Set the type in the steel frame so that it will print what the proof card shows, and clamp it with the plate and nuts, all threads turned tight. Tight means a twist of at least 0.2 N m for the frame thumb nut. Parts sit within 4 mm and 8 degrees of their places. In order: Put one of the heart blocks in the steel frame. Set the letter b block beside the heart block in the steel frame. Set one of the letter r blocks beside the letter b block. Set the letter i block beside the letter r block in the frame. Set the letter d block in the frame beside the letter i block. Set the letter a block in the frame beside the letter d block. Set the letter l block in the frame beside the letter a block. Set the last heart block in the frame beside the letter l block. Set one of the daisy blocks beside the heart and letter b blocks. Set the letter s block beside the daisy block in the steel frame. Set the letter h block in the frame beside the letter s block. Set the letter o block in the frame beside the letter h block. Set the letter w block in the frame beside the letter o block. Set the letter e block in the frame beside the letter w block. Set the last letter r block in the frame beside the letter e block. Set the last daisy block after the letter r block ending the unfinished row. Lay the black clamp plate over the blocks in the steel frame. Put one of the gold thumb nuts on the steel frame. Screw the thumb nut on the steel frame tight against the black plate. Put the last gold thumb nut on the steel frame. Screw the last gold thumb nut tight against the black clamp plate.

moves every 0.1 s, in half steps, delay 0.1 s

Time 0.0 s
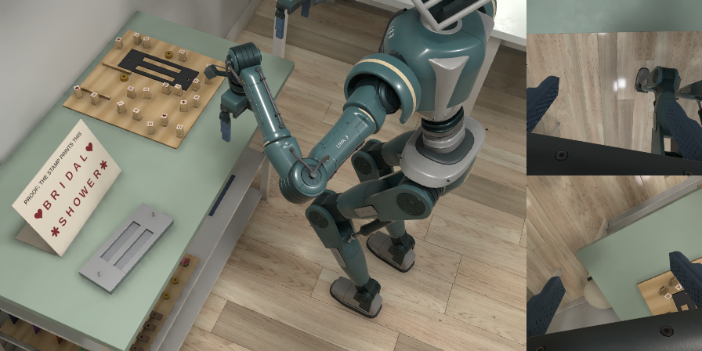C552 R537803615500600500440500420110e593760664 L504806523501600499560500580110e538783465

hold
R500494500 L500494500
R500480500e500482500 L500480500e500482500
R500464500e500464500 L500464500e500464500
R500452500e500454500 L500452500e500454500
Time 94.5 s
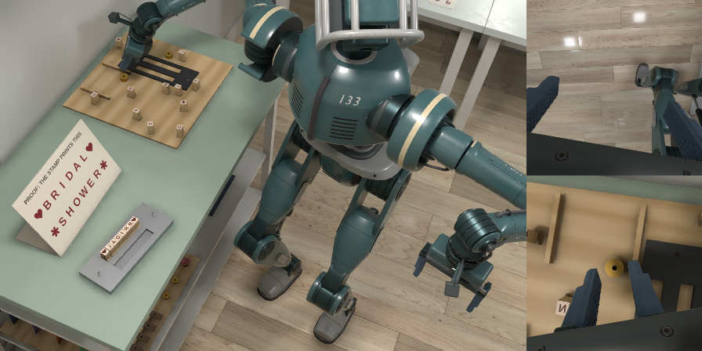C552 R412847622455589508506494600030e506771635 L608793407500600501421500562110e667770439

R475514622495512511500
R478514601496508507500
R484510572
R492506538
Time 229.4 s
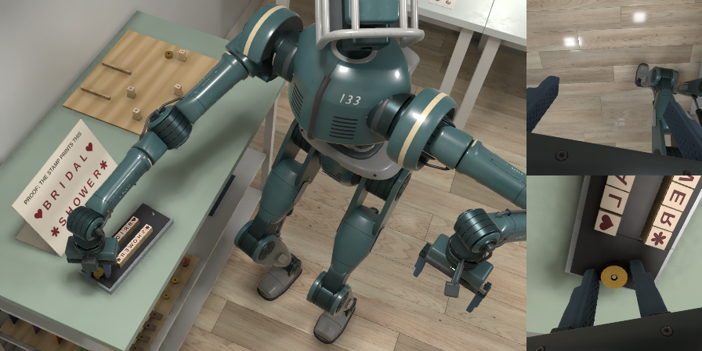C552 R423860447500600501600500499034e462794510 L608793407501600501421500562110e667770439

R500500500500414500500
R500500500500392500500
R500500500502390501500
R500500500502392501500
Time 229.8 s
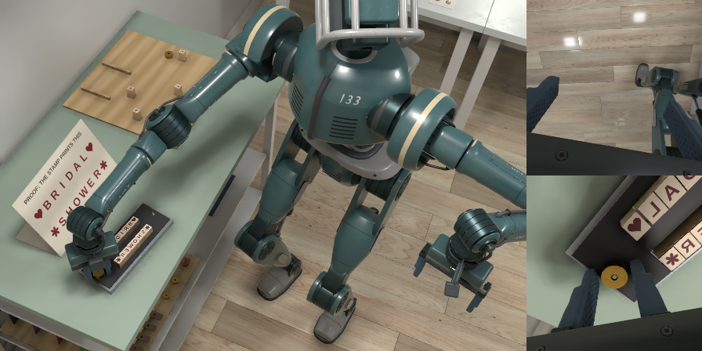C552 R423860447500600500587500550034e461794510 L608793407501600501421500562110e667770439

R500500500500390500500
R500500500500390500500
R500500500502390501500
R500500500502390501500
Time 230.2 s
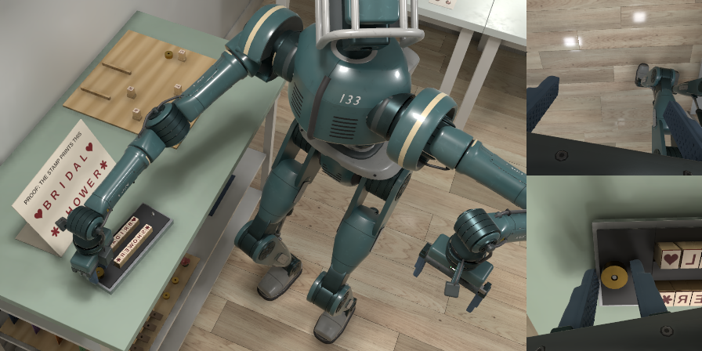C552 R422860447500600500524500597034e461793510 L608793407501600501421500562110e667770439

R501500498500390500500e499504502
R500500500500390500500
R500502500502390501500
R500500500502390501500
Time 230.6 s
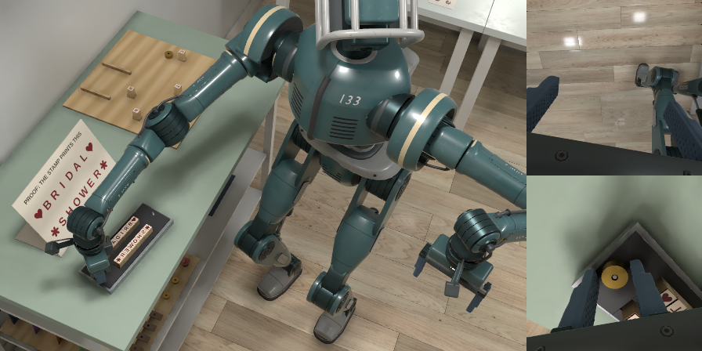C552 R423860447500600500446500584034e460793511 L608793407501600501421500562110e667770439

R500500500500390500500
R498500499500392500500
R500500500500390500500
R503500499502390501500
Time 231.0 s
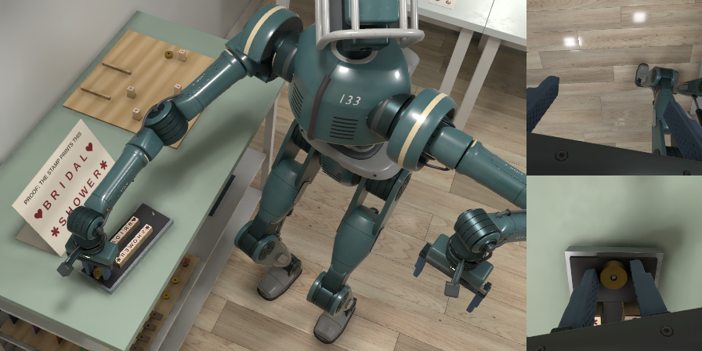C552 R422860447500600500402500519034e460792511 L608793407501600501421500562110e667770439

R500500500502396501478
R500500500500436500500
R500500500500476500500
R500500500500496500500
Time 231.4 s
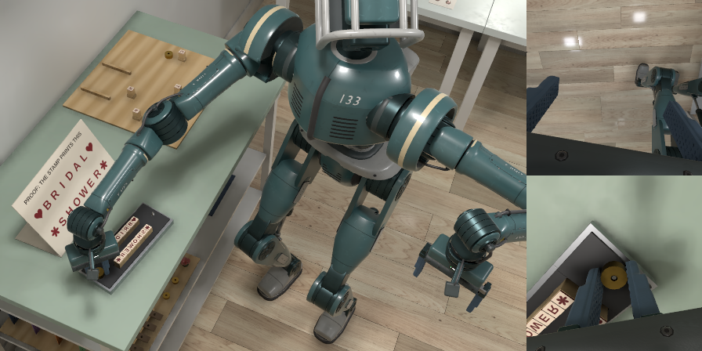C552 R423860446500600500411500453025e459792511 L608793407500600501421500562110e667770439

R500500500500508500500
R500500500500548500500
R500500500498592499500
R500500500498616499500
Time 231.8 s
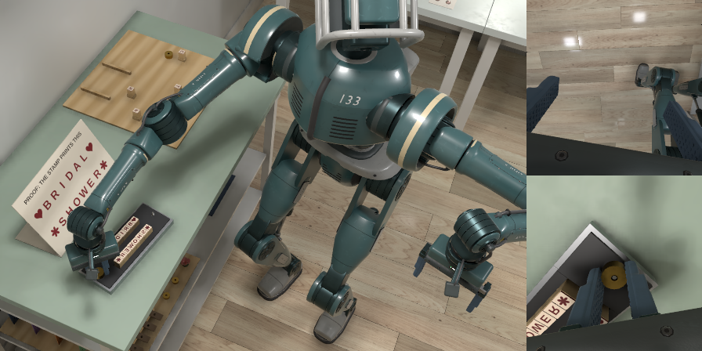C552 R422860447500600500407500464024e459791511 L608793407501600501421500562110e667770439

R500500500500616500500
R500500500500588500500
R500500500499558502500e502510501
R500500500499544502500
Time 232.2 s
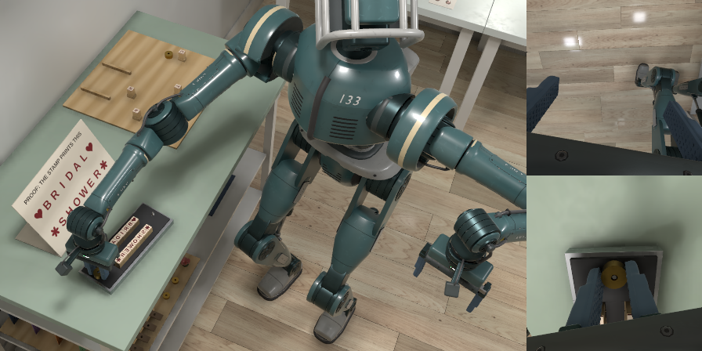C552 R422860447500600500408500539024e460792511 L608793407501600501421500562110e667770439

R500500500500540500500
R500500500500540500500
R500500500498540499500
R500500500498542499500
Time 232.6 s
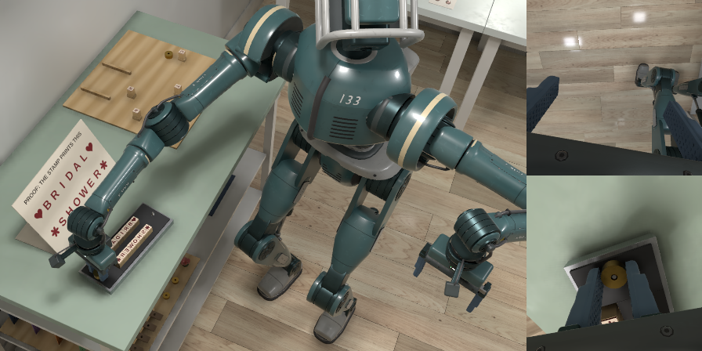C552 R423860447499600500424499564025e460793511 L608793407501600501421500562110e667770439

R500500500500542500500
R500500500500540500500
R498500499500538500500
R500500500500538500500
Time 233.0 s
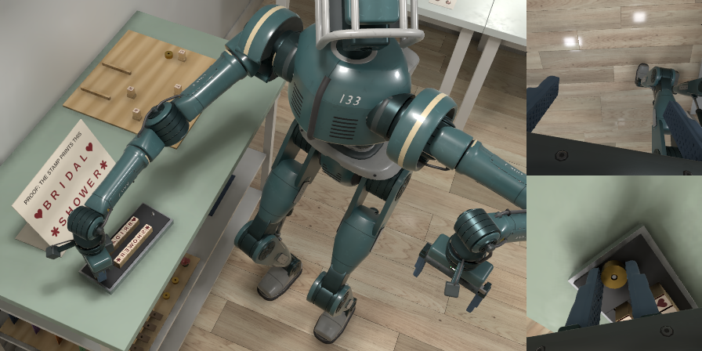C552 R423860447500600500446500584025e460793511 L608793407501600501421500562110e667770439

R500500500500544500500
R500500500498570499500
R500500500498602499500
R500500500498618499500
